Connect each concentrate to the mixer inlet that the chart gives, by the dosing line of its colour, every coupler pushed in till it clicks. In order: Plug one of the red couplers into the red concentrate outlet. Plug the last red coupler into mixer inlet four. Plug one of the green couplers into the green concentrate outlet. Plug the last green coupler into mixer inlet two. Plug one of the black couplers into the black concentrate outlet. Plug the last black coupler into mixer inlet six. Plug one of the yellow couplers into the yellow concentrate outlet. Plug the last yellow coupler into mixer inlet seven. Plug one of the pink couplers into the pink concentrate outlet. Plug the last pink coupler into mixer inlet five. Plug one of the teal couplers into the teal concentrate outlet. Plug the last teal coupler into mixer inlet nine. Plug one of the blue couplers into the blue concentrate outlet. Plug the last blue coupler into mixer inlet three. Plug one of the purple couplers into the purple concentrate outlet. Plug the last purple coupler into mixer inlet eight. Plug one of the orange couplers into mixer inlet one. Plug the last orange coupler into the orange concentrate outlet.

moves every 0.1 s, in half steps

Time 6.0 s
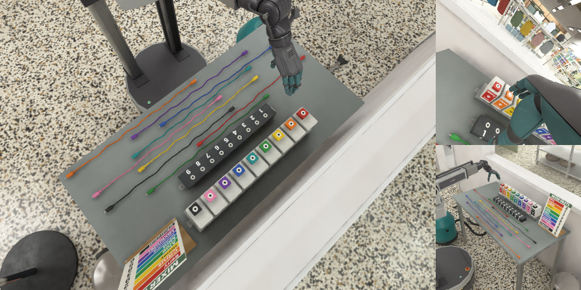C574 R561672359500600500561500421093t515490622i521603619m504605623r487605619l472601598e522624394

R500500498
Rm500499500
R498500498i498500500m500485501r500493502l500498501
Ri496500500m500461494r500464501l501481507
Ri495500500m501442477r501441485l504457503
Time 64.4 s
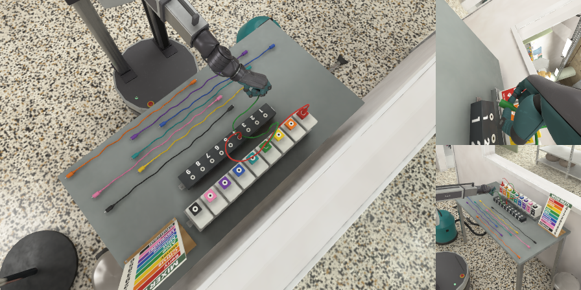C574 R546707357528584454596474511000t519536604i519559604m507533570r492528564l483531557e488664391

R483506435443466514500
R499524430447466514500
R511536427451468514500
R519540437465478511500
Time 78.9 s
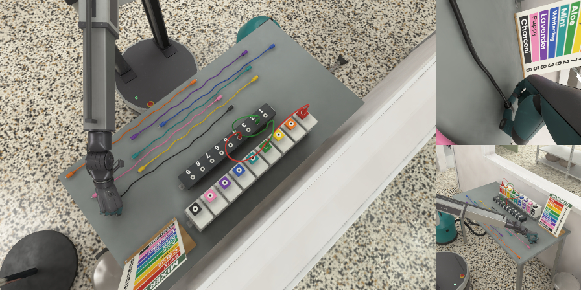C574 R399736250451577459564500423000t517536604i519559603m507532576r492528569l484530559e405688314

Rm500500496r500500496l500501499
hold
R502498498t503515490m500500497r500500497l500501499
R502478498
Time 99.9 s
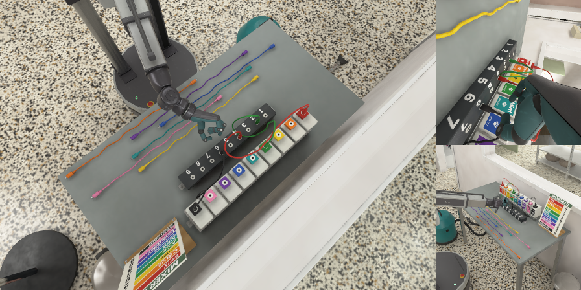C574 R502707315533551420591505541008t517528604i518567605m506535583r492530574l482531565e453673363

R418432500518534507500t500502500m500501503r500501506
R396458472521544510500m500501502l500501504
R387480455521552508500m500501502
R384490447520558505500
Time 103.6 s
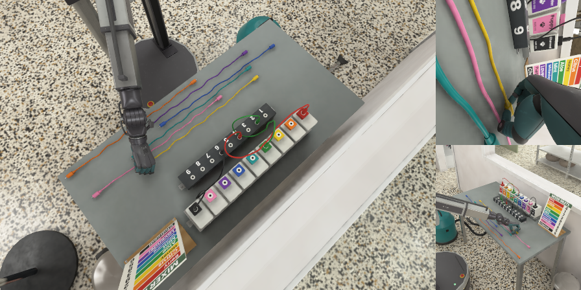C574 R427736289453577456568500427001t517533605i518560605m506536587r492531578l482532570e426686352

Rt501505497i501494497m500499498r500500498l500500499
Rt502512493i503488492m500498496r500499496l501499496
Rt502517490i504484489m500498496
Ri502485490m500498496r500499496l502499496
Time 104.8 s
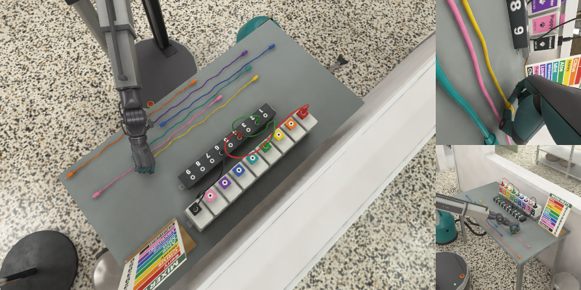C574 R427736289453577456568500427000t517535605i520559604m507532574r492528567l484531558e426686352

Rt502513492i502487492m500500497
Rt502514491i502485491
Rt502516490i501484490m500501498r500501498
Rm500501498
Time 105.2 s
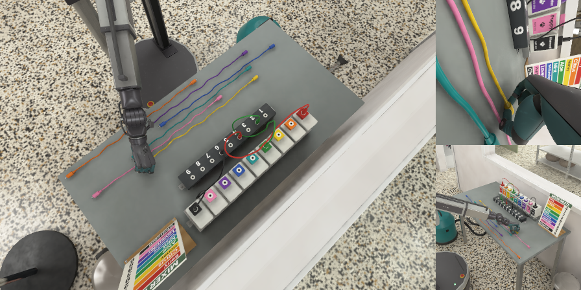C574 R427736289453577456568500427000t517535605i519558604m507532571r492528565l484531556e426686352

hold
Rr499500498l500500501
hold
R502482500
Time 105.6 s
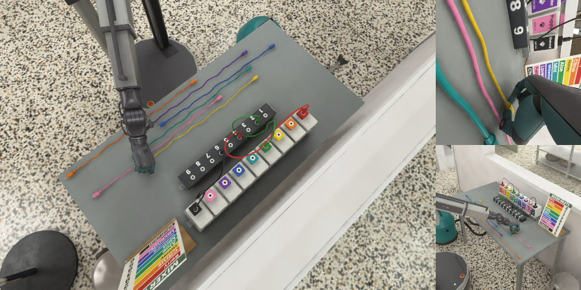C574 R427736289453577456568500427000t517535605i520558604m507532570r492529564l483531556e426686352

R504454500496502498500
R512418503493506491500t503513492i502488492
R524394506491512481500t502508495i501492495l501500500
R533382509490516473500i501492495
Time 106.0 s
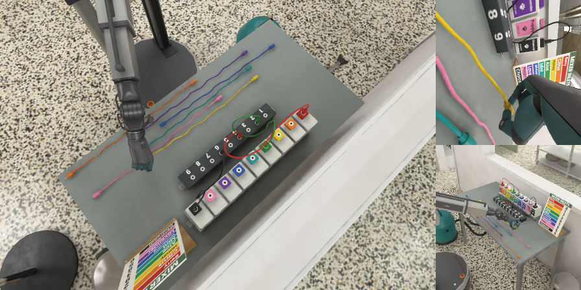C574 R430721290456578455565492424000t518535605i519558604m507532570r492528564l483531556e427674355

R543374511488520467500t501510493i502490494l501500501
R551374514489524463500t501511492i502488492
R557376516489524457500t501513491i503487491
R571390521491524453500t501514490i503486490
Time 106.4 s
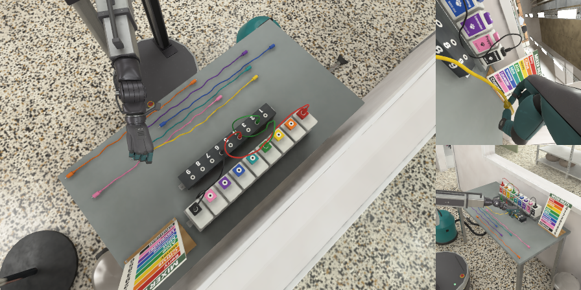C574 R440696293471584454547471417000t518535605i519558604m507532570r492528564l483531556e433656361

R584402526494524451500t502516489i503485489
R600422528496522450500i503485490
R612436530500520446500
R618450533502520446500
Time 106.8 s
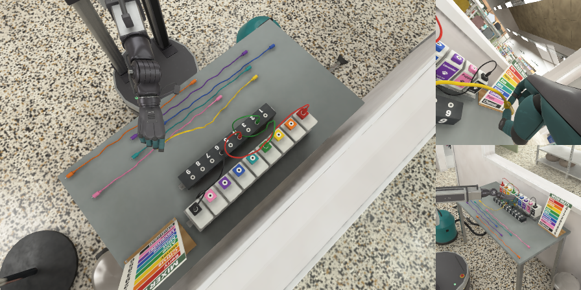C574 R461678299495589455520457412000t518535605i519558603m507532570r492528564l483531556e446643368

R622460535504522446500
R622472537506522444500
R626480537508520444500
R624486535508520446500
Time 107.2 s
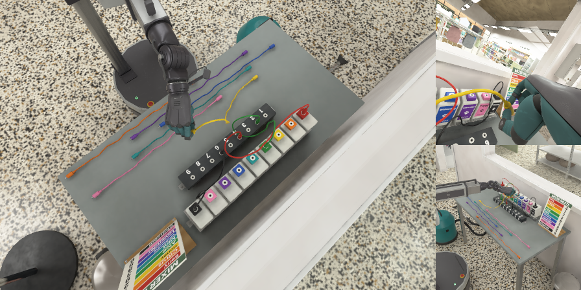C574 R484672306519588456492457410000t518535605i519558603m507532570r492528564l483531556e463639375

R628490536508520448500
R626496535508520450500
R628500538510518451500
R628502536510516453500
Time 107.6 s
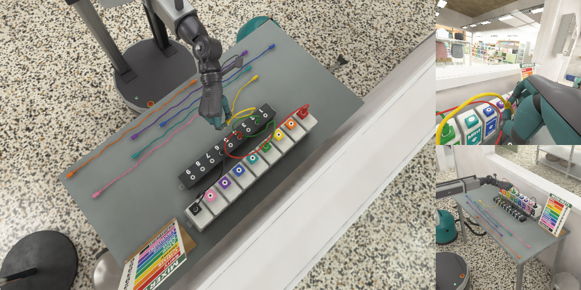C574 R515670314546577456463472412000t518535605i519558603m507532570r492528564l483531556e483640381

R626508535509516457500
R626520531509514463500
R624532527509514467500
R603558516510514473500
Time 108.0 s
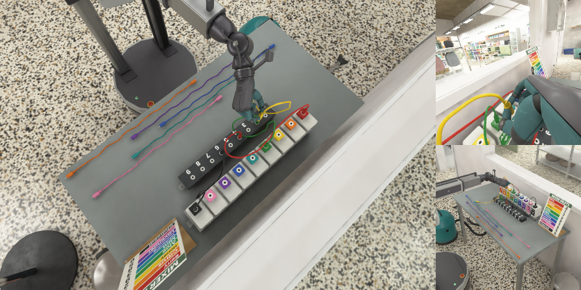C574 R538672320560566454449488415000t518535605i519558603m507532570r492528564l483531556e505645385

R572582503511512481500
R543582493509508489500
R521568490506506496500
R507542492
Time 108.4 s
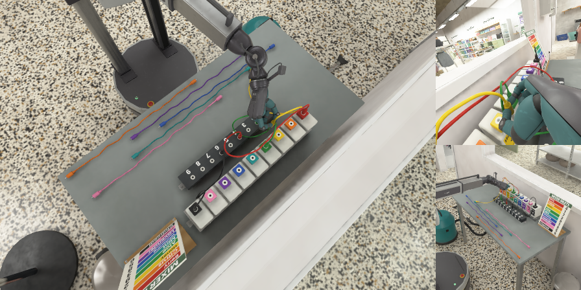C574 R553689320564561453441500419000t518535605i519558603m507532570r492528564l483531556e517657383

Rt502516490
R498502500t502514491i503486492
Rt501509494i502491495
Rt501508495i502492496
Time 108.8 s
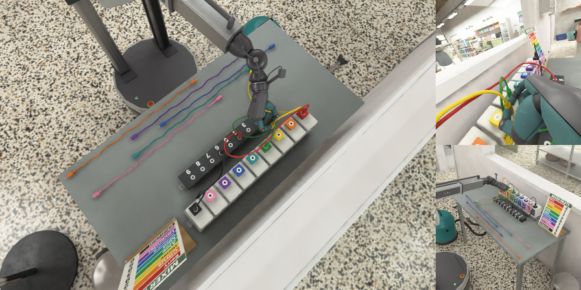C574 R553691320563562453441500420000t518535605i519558604m507532570r492528564l483531556e517659383

R502500494502500498500
R519502483504500496500
R536504475506500494500
R540510473508500495500
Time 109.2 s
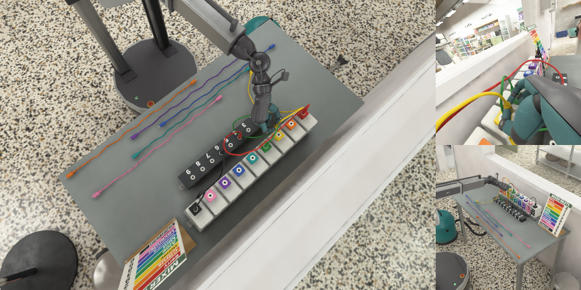C574 R557691317565561455441503420000t518535605i521558604m507532570r492528564l483531556e521659380

R532512476506500496500
R515508485
hold
hold
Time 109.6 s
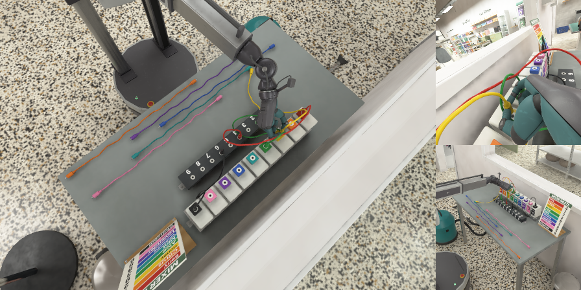C574 R561693314566561456441506420000t518535605i521558604m507532570r492528564l483531556e525659376

hold
hold
R500500498
hold
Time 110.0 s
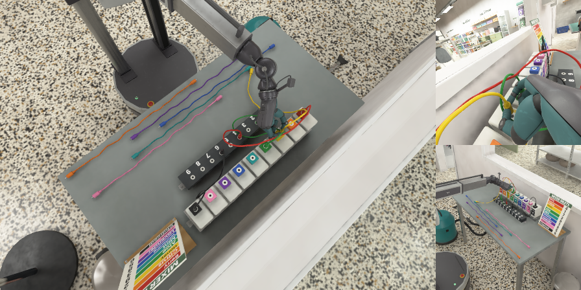C574 R561693315566561456441506420000t518535605i521559604m507532570r492528564l483531556e525659376

hold
R500502502502500498500
R500504504504500496500
R500506502504500496500
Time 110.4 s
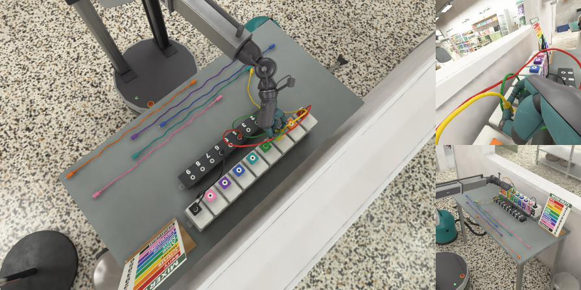C574 R561693315566561457441507420000t518535605i521559604m507532570r492528564l483531556e524659376

R498508498
R498510498
R498512498
R500512496i500490495
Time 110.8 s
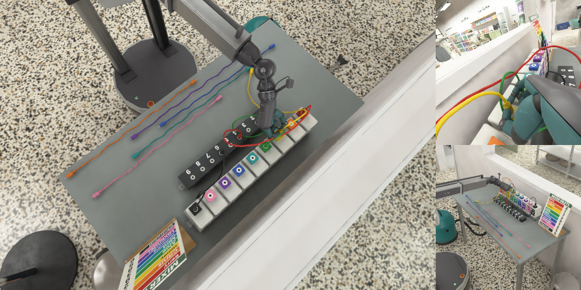C574 R561695315567561458441509420000t518535605i521558604m507532570r492528564l483531556e524661376

R500512494t501510494i501489494
Rt500512492i501488492
Rt501514491i501486491
R498506496t500515491
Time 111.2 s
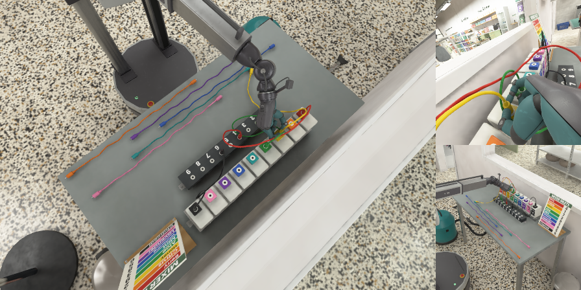C574 R561696315567561458441509420000t518535604i522558604m507532570r492528564l483531556e524661376

Rt501517490i500484489
hold
hold
Rt501517489
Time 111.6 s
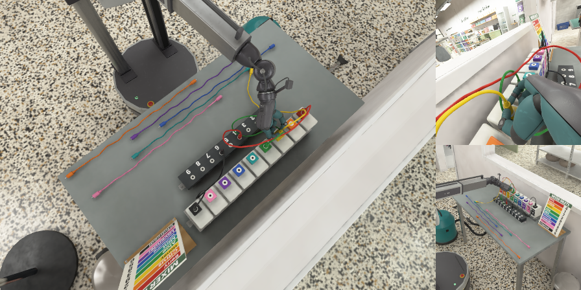C574 R561696315567561458441509420000t519535605i520558603m507532570r492528564l483531556e524661376

R500508496t501520486i503482487
R502512496t501521485i503481486
R502516494t502521485
R502520496
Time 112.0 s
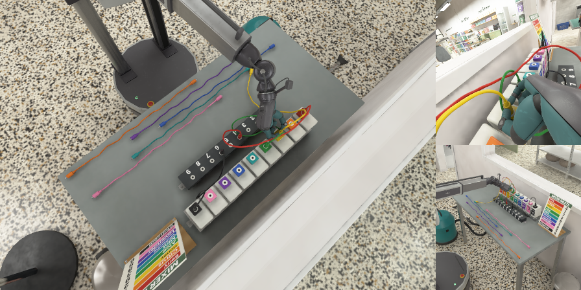C574 R561696315567561458441509420000t519535605i520558603m507532570r492528564l483531556e524662376

R502522496
R502522496
R502516496
R502516496
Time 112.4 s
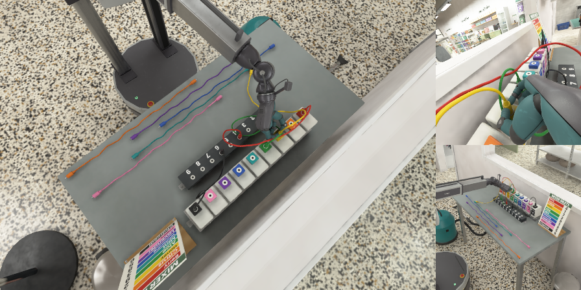C574 R561697315567561458441509420000t521535605i520557602m507532570r492528564l483531556e524663376

hold
hold
R500510498t500521487i503483488m500500501r500501499
R500504500t499513491i502489494m500501505r500500503l501499504
R500502500t497502497i499501500m500502509r500501506l500501507
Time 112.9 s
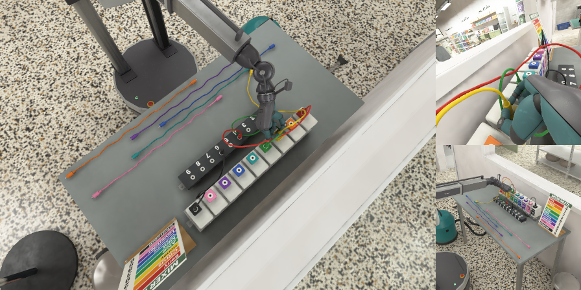C574 R561697315567561458441509420000t520535605i519558603m507533572r492528566l483531557e524663376

Rt497495500i499508503m500501509r499502512l499501511
R498502498t497493501i499509503m499503512
R496498500t497498500i499504502
R485482507t498498499i499502500m499502507r500501503
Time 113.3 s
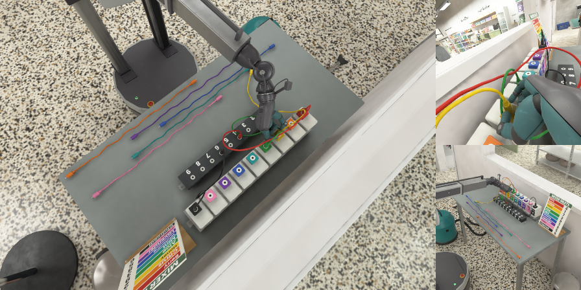C574 R561697315567561458441509420005t517530605i518565605m506535585r491531577l482532567e524663376

R473464514m500501503l500501504
R458438523500496502500t500500499i500499500
R450416528500492504500t501501500i500499500
R445394536502486506500
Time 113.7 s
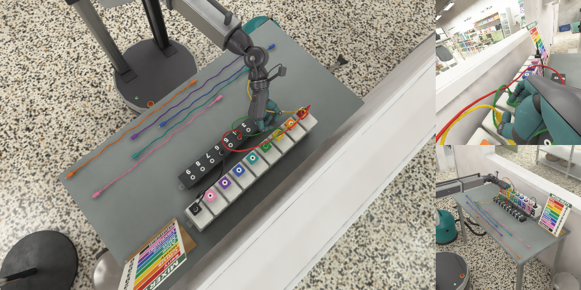C574 R552683321567562460444508418005t517530604i518565605m506536587r491531579l482532570e515652381

R448390546501478512500
R458406573503466518500
R470434600504456520500
R481458619506448525500
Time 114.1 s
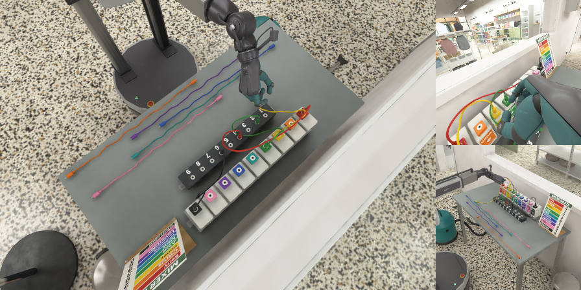C574 R544666339566572479465504406005t517531604i518565605m506536587r491531579l482532570e501633391

R489476624504442524500
R495488622502436524500
R495496620500434522500
R498506612499432518500
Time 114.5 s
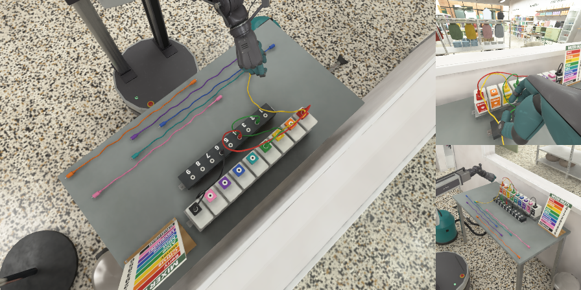C574 R542664365556582506508502400004t517531604i518565605m506536587r491531579l482532570e491626404

R498516608499432516500
R500532602497432514500
R501550596497432512500
R502576582499430510500
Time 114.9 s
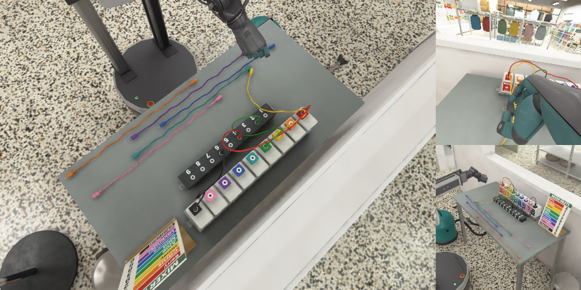C574 R542670385542587524547502412004t517531604i518565605m506536587r491531579l482532570e486629411

R501600566501430508500
R503620542502436504500
R502632526502440500500
R501640510504448496500
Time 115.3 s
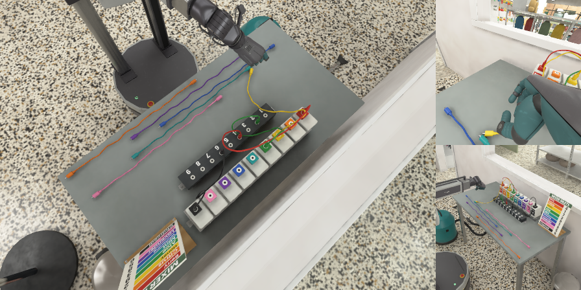C574 R542697396522589541584503446004t517531604i518565605m506536587r491531579l482532570e487647406

R502640502505454492500
R502634498505464490500
R500626496505474492500
R500600496504484496500
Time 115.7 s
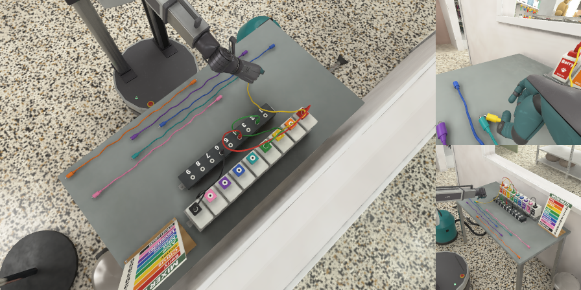C574 R542720397517586547594500466004t517531604i518565605m506536587r491531579l482532570e489672396

R500572498
R498538498502498500500
hold
hold
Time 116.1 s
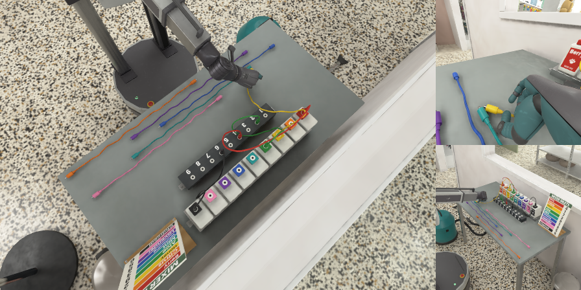C574 R542730397516585549595500470004t517531604i518565605m506536587r491531579l482532570e490680394

hold
hold
R507502519500496500500
R511508537498492500500
R509520537498492500500
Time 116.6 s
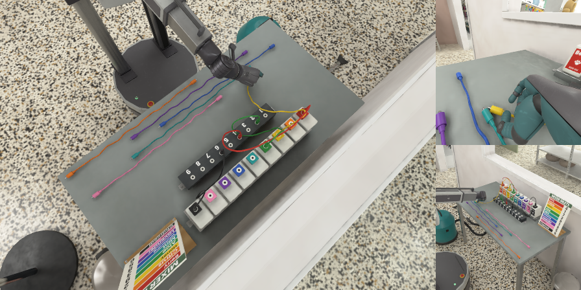C574 R543731401515586549596500472004t517531604i518565605m506536587r491531579l482532570e491681397

R506528523
R501528508502498500500
R500522502
R500514498
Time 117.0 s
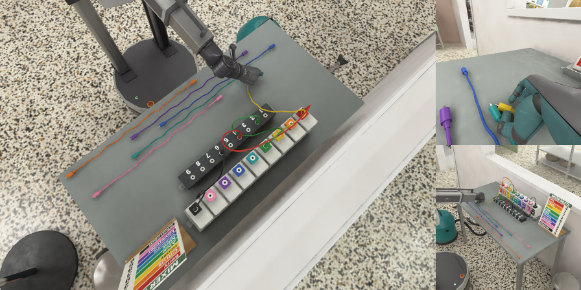C574 R544736404513586550597500474004t518531604i518565605m506536587r491531579l482532570e493685398

R500512498
hold
R500508500t499503500i500496499
Rt499504501i501495499
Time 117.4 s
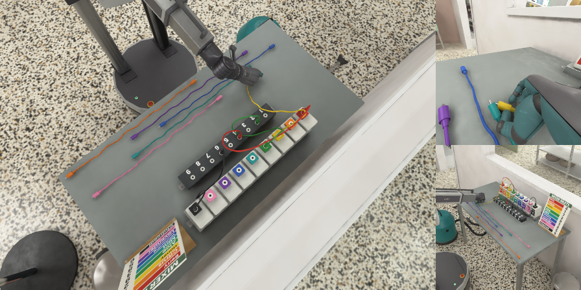C574 R544737404513586550597500474004t519531603i518564605m506536587r491531579l482532570e493686398

Ri501495499
Ri501495499
Rt498498501i500498500
Rt499504498i501494497m500500498r500500498l500500499
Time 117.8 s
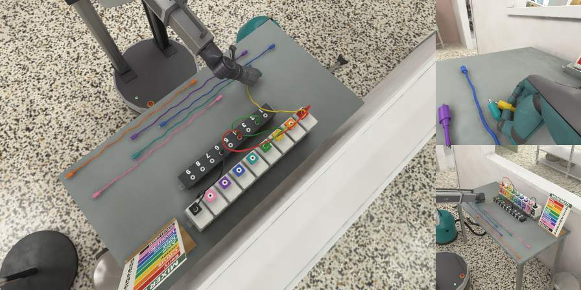C574 R543737404513586550597500474000t519533604i519560604m506536587r491531579l482532570e493686398

Rt500511495i502489493m500498496r500499496l501499496
Rt500517492i503485489m500498496
Rt500516492i503485490m500498496r500499496l502499496
Rt500516491m500498496r500499496l502500496
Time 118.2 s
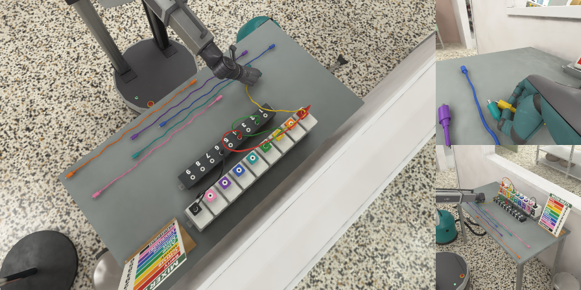C574 R544737404513586550597500474000t519534604i520557602m506534583r491530575l483531566e493686398

Rt500517490m500498496r500499496l501500496
Rm500499496r500499496l501499496
Ri502486491m500499496r500499496l500499496
Rm500499496r500499496l500500496
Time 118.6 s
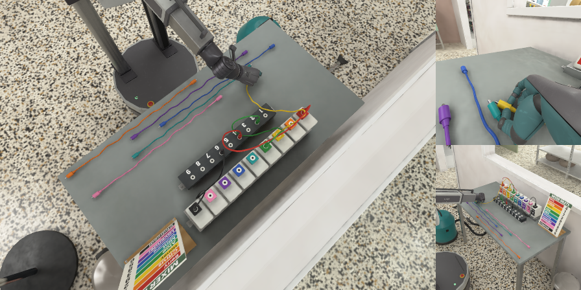C574 R543737404513586550597500474000t519535605i520557603m506533578r492529571l484531561e493686398

Rm501499496r500499496l500500497
Rt501517489i503485490m501499496r500499496l500500498
Rr500500496
Rm500500497
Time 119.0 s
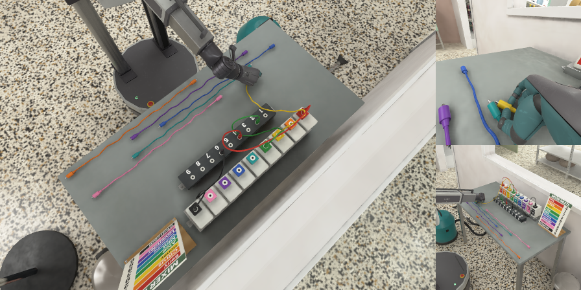C574 R544737404513586550597500474000t519535605i519557603m507531573r492528566l483531557e493686398

hold
R500492498r500500497
R500466498498498498500m500501498
R493436485490496493500t500515490i503487491l501500500
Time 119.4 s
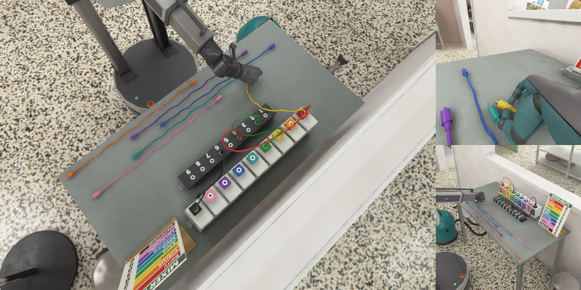C574 R544734404513586549597499475000t519535605i519557603m507532571r492528565l483531557e492684398

R477414460479492484500t500510494i502491495m500501498
R461412433469488480500t500509494i502492496
R450422412461486479500t500511493i502490495r500501498
R444440396455484481500t500512492i501488493
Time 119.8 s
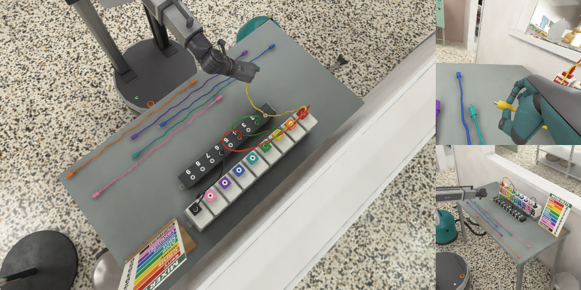C574 R537717391521592532597483484000t518535605i521558604m507533570r492528565l483531556e483670394

R438458387453482482500t501514491i500487492
R437470383449478484500t502516489i500486490
R437478383447476486500t503517488i501485489
R437484383445476488500
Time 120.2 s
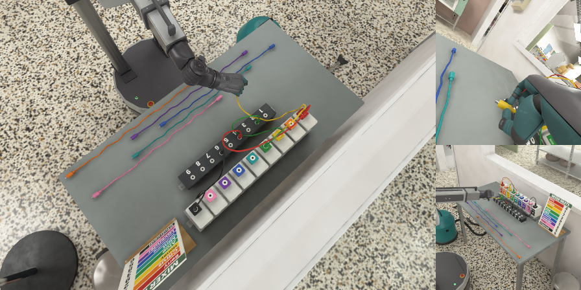C574 R524710367530596502595470507000t518535605i519557603m507533570r492529564l483531556e470664380

R437486383443476490500
R437490383442476492500
R437494383442478492500
R439496381442478494500
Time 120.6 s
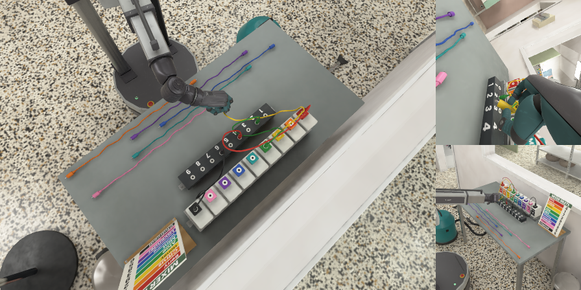C574 R511707342539587470589473535000t518535605i519557603m507533570r492529564l483531556e458664365

R441498379444480498500t501516489i503487491
R443500375448482498500t501514490i503487492
R449506374452484498500t501516489i503487491
R465516377458486501500t502517488i504485489
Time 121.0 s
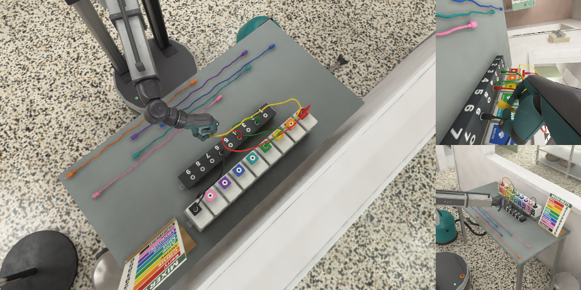C574 R498707312547568444582490557000t518535605i519557603m507533570r492529564l483531556e447666348

R490530387466486501500
R513536407476488502500
R525536434488492501500
R525526464
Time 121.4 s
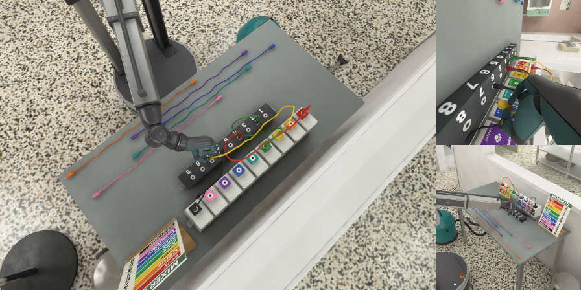C574 R501714295551560439577500564000t518535605i519557603m507533570r492529564l483531556e448674330

hold
R504502498t501513492i503489493
Rt500508495i501493496
hold
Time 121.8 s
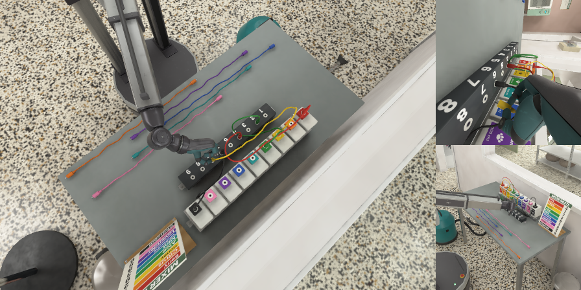C574 R502714294551560438577500564000t518535605i519557604m507533570r492529564l483531556e450675328

hold
hold
hold
hold
